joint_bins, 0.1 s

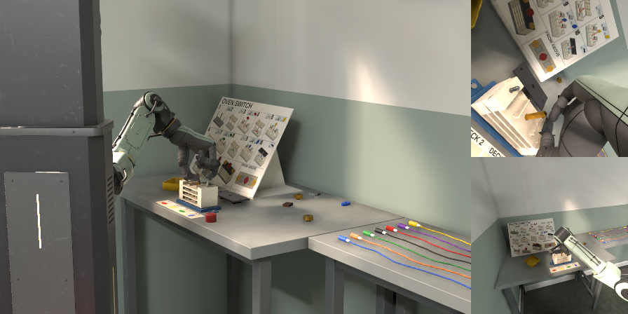R joints 13 11 112 -42 -100 16, 501 -248 82, -33 -28 -90, 59 -80 3, 11, tips 22 34 129, 24 76 131, 8 54 77, -14 52 68. Torso joints 622. Base. Camera -1562 -491 545, 98 7 -19, 7 -100 0

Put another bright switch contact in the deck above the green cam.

128 128 128 128 128 128 0 128 128 128 128 128 128 128 127 129 128 128 129 128 128 128 128
